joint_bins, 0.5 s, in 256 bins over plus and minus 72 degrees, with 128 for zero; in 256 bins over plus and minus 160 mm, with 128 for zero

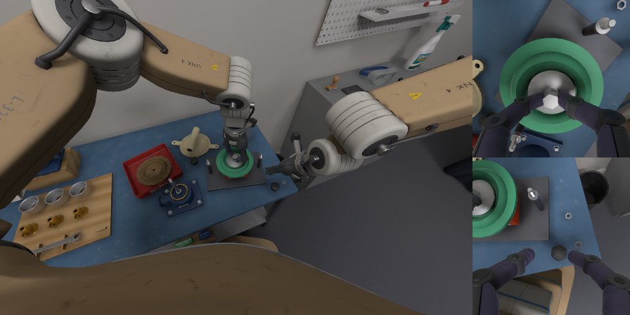R joints 106 15 -115 127 -61 -23 -82, 354 -105 131, 34 18 -92, 20 -97 -12, 39, tips 0 -28 146, 0 28 146. L joints 106 -11 -126 75 -56 22 -130, 415 47 105, 3 2 -100, -63 -78 -3, 10, tips 0 14 144, 0 -13 145. Torso joints 490. Base. Head 6 56. Camera 94 7 587, 55 6 -83, 11 -99 0

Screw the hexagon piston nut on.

128 128 128 128 128 128 128 79 128 128 128 128 128 128 128 128 128 128 128 128 128 33 128 146 136 128 103 141 128 128 128 128 128 128
